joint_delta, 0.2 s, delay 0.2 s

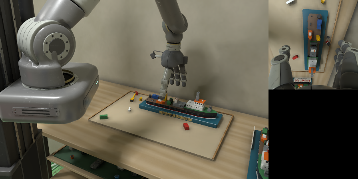R joints -44 42 8 99 -21 47 -20, 426 432 123, 0 -1 -100, 43 90 0, 152, tips 0 -92 176, 30 91 178, 0 89 178, -30 91 178. Torso joints 868. Base. Camera 332 -660 567, -6 92 -39, 100 7 1

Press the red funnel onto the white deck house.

R504467504498499540490481t500513499i500484501m500484500r500484500 B500500500
